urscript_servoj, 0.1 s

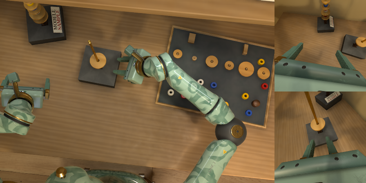R joints 104 36 -80 95 -94 65 -42, 611 -28 116, 15 70 -70, 98 -21 0, 37. L joints 149 54 -103 138 117 -117 118, 504 248 218, 64 24 -73, 8 -97 -24, 110. Torso joints 148. Base. Camera 323 -120 1154, 19 2 -98, 10 -100 0
servoj([1.8137, 0.6221, -1.3928, 1.6520, -1.6441, 1.1286, -0.7259]) # right
rq_move(170) # right
servoj([2.5934, 0.9507, -1.7928, 2.4083, 2.0402, -2.0372, 2.0572]) # left
rq_move(0) # left
set_torso([0.148])
set_base([0.000, 0.000, 0.0000])

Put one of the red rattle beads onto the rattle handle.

servoj([1.7722, 0.8096, -1.3677, 1.7524, -1.5859, 1.1603, -0.8440]) # right
servoj([2.5943, 0.9494, -1.7936, 2.4081, 2.0413, -2.0386, 2.0586]) # left
